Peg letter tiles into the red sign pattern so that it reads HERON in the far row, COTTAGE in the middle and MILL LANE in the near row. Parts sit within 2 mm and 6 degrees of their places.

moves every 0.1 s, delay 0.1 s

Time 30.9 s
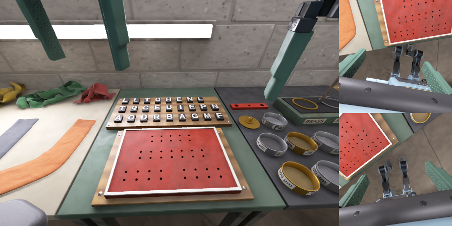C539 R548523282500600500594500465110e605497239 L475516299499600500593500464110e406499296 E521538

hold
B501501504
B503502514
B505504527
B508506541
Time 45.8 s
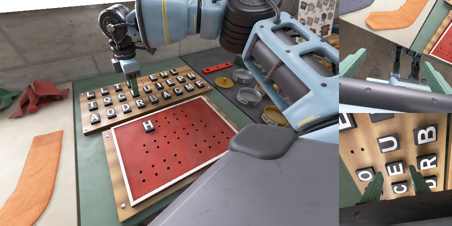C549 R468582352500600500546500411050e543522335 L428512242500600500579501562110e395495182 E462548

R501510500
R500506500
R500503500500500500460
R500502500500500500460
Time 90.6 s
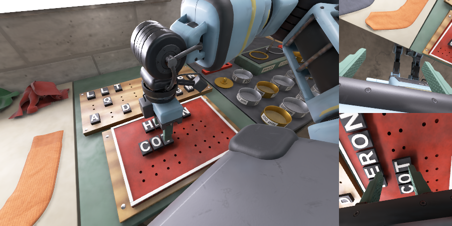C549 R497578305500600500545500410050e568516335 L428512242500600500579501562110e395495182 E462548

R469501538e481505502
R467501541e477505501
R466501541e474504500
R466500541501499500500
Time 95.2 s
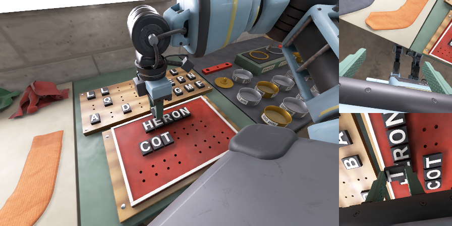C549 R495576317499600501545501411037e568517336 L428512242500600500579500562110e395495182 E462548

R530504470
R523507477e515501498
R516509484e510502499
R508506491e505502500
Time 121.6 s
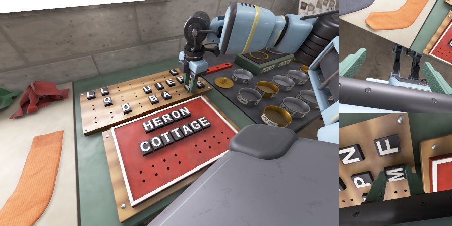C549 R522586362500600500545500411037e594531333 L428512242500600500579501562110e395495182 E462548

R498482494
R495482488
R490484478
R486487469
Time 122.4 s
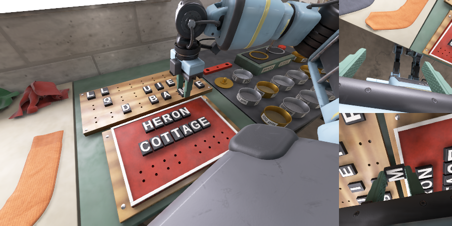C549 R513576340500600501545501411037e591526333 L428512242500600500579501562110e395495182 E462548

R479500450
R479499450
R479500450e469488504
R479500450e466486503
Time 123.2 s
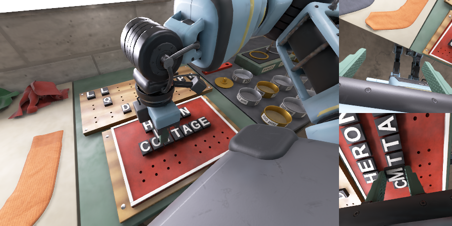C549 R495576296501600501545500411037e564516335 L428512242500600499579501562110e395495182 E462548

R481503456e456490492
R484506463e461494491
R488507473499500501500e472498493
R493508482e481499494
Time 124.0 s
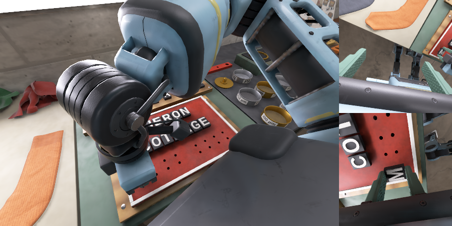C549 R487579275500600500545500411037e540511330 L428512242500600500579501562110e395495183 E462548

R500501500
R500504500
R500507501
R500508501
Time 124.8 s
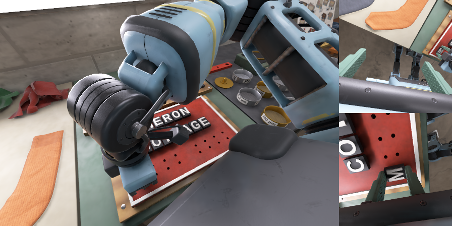C549 R487583276500600500545500411037e539514331 L428512242500600500579501562110e395495182 E462548

hold
hold
R500502500500500500513
R500501500
R500500500
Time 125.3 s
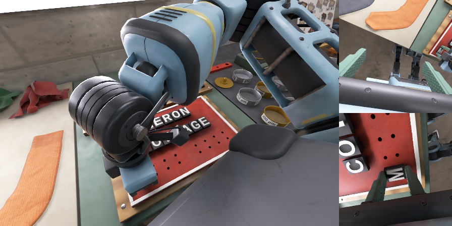C549 R487584276500600500545500411037e539514331 L428512242500600500579501562110e395495183 E462548

R500497500
R500491500
R500486501
R500486506
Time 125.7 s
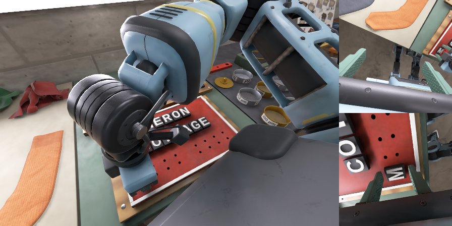C549 R487584275500600500545500411050e539514331 L428512242500600500579501562110e395495182 E462548

R500489512
R502495523
R502499533e524504507
R503500542
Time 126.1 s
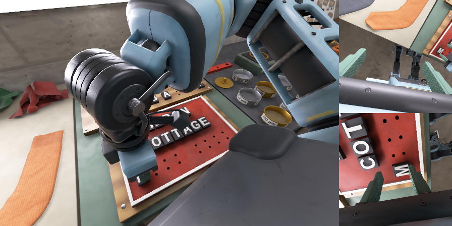C549 R487578281500600500545500411050e544513332 L428512242500600500579500562110e395495183 E462548

R503500549
R504501551
R503501552
R503500552
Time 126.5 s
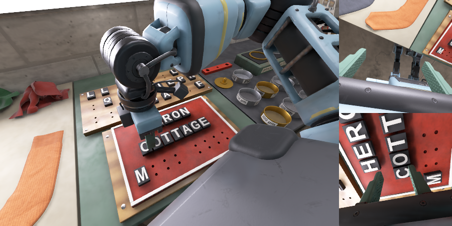C549 R488578301500600500545500411050e557517336 L428513242500600500579500562110e395495182 E462548

R503500552e518504501
R503500551e515505501
R503500551501500500500e510506501
R504500552e507506501
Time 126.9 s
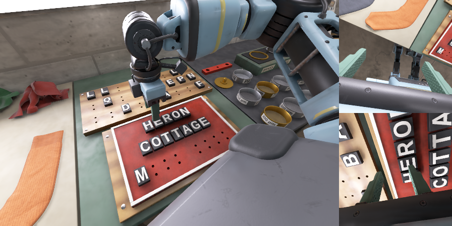C549 R489578323500600499545499411050e566521337 L428512242500600500579500562110e395495182 E462548

R504500552501500499500e503505501
R503501551e499504501
R503501550
R503502545
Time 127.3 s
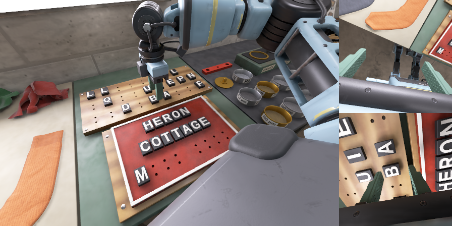C549 R490578345500600499545499411050e567523337 L428512242500600500579501562110e395495182 E462548

R502504538
R501506528
R501507519
R500505509
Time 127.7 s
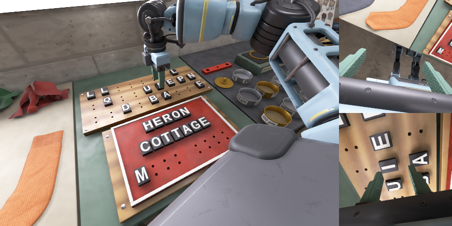C549 R491580362500600499545499411050e565525338 L428512242500600500579501562110e395495182 E462548

R500502503
hold
hold
R500506500
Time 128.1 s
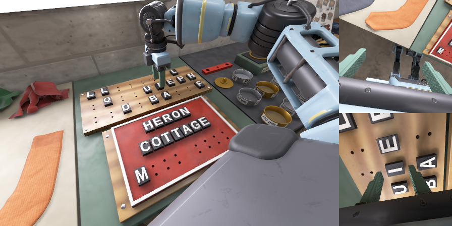C549 R491581364500600500545500411050e564526338 L428512242500600500579501562110e395495182 E462548

R500511500
R500513500
R500510500
R500506500
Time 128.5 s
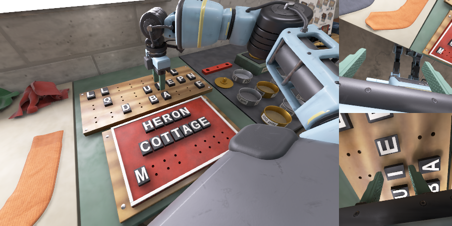C549 R491585364500600500545500411050e564528338 L428512242500600500579501562110e395495182 E462548

R500503500500500500460
R500502500500500500460
R500501500500500500460
R500501499500500500462
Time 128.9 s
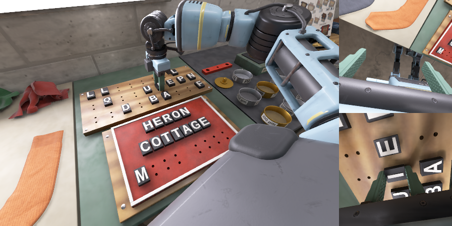C549 R491587364500600500545500411037e564529338 L428512242500600500579501562110e395495182 E462548

hold
R500500500
R500498500
R500492500
R500485499
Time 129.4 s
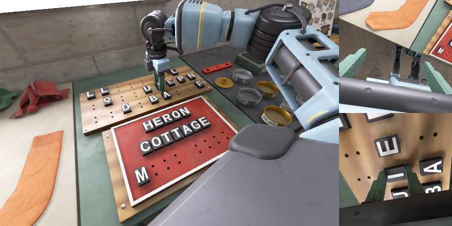C549 R491586364500600500545500411037e564528338 L428512242500600500579501562110e395495182 E462548

R500481494
R500481487
R500484475e507487497
R500488464e511489497
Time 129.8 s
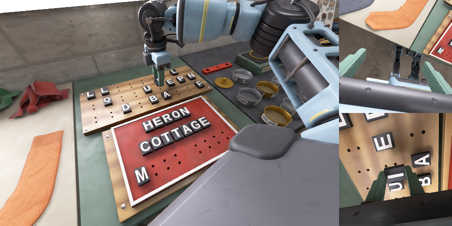C549 R491578360500600500545500411037e565526338 L428512242500600500579501562110e395495182 E462548

R501493453e510493498
R501496446e510494498
R501499443499500500500
R501500443
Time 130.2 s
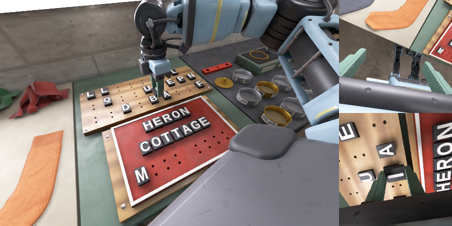C549 R492576340500600501545501411037e569522337 L428512242500600500579501562110e395495182 E462548

R501500443
R501500442e492490498
R501499442
R501499443499500500500
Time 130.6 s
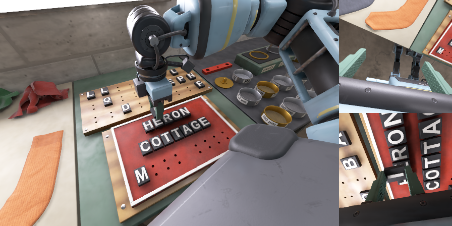C549 R493576318500600501545501411037e568519336 L428512242500600500579501562110e395495182 E462548

R500500443
R500501444
R501502449e473488495
R501504457e474489494
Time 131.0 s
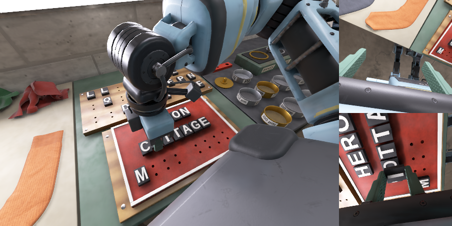C549 R494576291500600501545501411037e559515335 L428512242500600499579501562110e395495182 E462548

R501507468499500500500e478494495
R500509479
R500506490
hold
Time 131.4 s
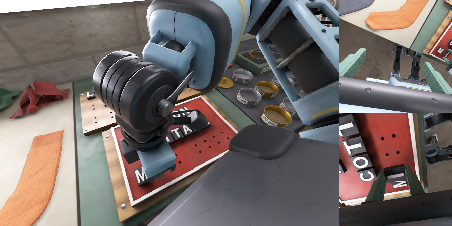C549 R494579279501600500545500411037e549512333 L428512242500600500579501562110e395495183 E462548

hold
hold
R499504501
R499508501
R500509501
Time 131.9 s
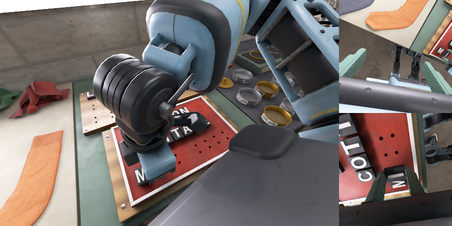C549 R494580279500600500545500411037e548512333 L428512242500600500579501562110e395495183 E462548

R500508500
R500507500
R500507500
R500505500
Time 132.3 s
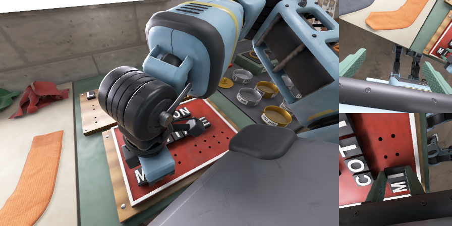C549 R494583279500600500545500411037e547514333 L428512242500600500579501562110e395495182 E462548

hold
hold
R500500500500500500513
R500499500
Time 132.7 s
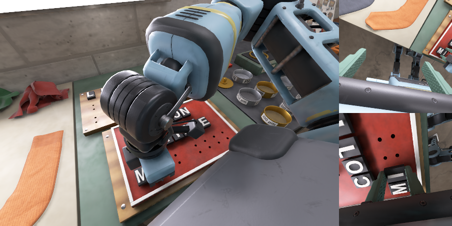C549 R494585279500600500545500411037e547515334 L428512242500600500579501562110e395495182 E462548

R500498500
R500497500
R500491500
R500486501
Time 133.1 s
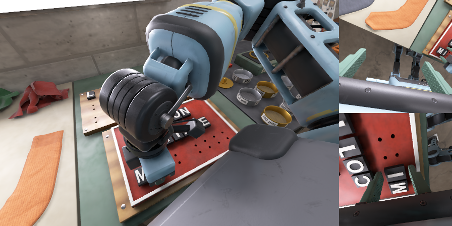C549 R494583279500600500545500411050e547515333 L428512242500600500579501562110e395495182 E462548

R500486506
R501490512
R503495523e521500503
R504499533
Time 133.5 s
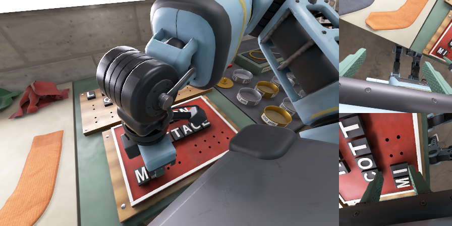C549 R494579282500600500545500411050e551513334 L428512242500600500579500562110e395495183 E462548

R506500543
R507501549
R507500551
R507500552
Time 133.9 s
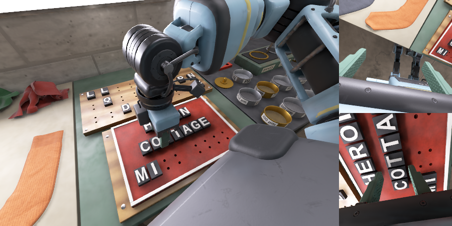C549 R497578302500600500545500411050e564517336 L428512242500600500579500562110e395495182 E462548

R506500552e524508500
R506501552e519506499
R507501552501500500500e515506499
R507500552
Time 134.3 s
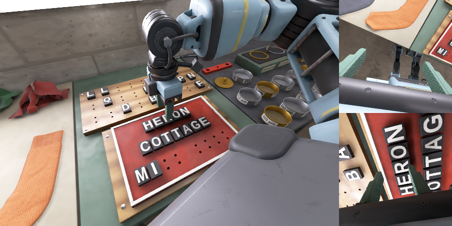C549 R499578324500600499545499411050e575521336 L428512242500600500579500562110e395495182 E462548

R507500551
R507500551
R506500552
R506500552
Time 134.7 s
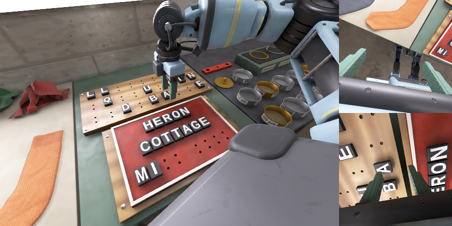C549 R502578346500600499545499411050e579524336 L428512242500600500579501562110e395495182 E462548

R507501552501500499500e491501502
R507500552e488499502
R506499552
R506501550
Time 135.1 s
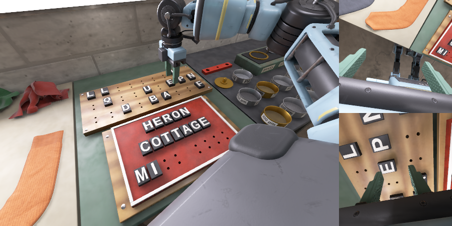C549 R504578366500600499545499411050e575525337 L428512242500600500579501562110e395495182 E462548

R505502545
R504503539
R503506528
R502507518
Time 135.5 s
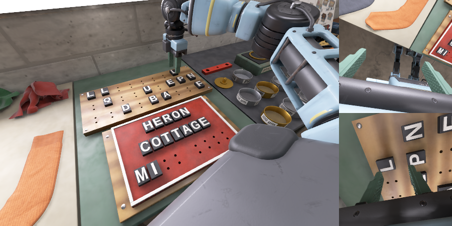C549 R506579386500600499545499411050e567527338 L428513242500600500579501562110e395495182 E462548

R500505509
R499502504501500500500
hold
hold
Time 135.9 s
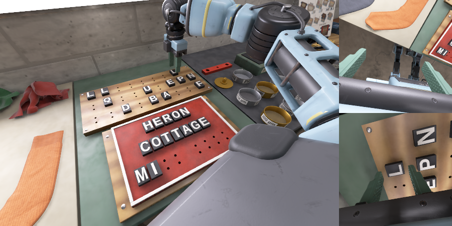C549 R507581391500600500545500411050e564529338 L428513242500600500579501562110e395495182 E462548

R499506499
R499511500
R499513500
R499510500
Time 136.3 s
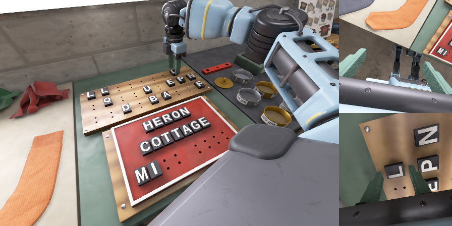C549 R506584391500600500545500411050e564530339 L428513242500600500579501562110e395495182 E462548

R500506500
R500503500500500500460
R500502500500500500460
R500502500500500500460
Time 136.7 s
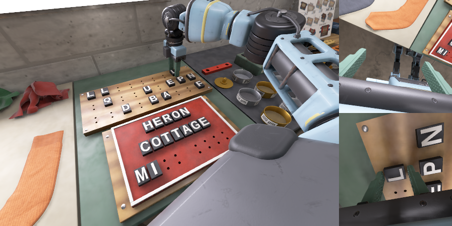C549 R506587391500600500545500411046e564531339 L428513242500600500579501562110e395495182 E462548

R500501499500500500490
R500501499500500500490
R500501499500500500490
R500499500
R500492500
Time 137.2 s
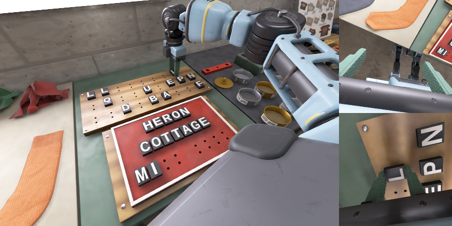C549 R506587391500600500545500411037e564531339 L428513242500600500579501562110e395495182 E462548

R500485499
R500481494
R499482487
R498484475
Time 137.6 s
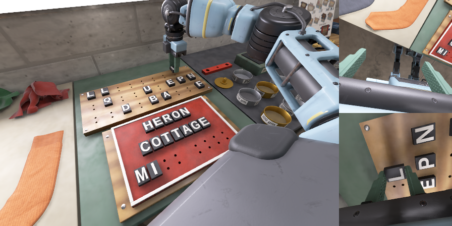C549 R506581389500600500545500411037e564529339 L428513242500600500579501562110e395495182 E462548

R498487465e520488497
R497493454
R497497447499500500500
R496499444
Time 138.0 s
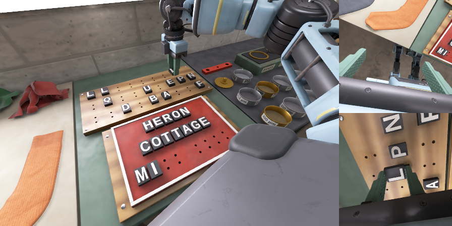C549 R505576373500600501545501411037e573525337 L428512242500600500579500562110e395495183 E462548

R496499443
R496500443
R496500443499500501500
R496500444e503495498
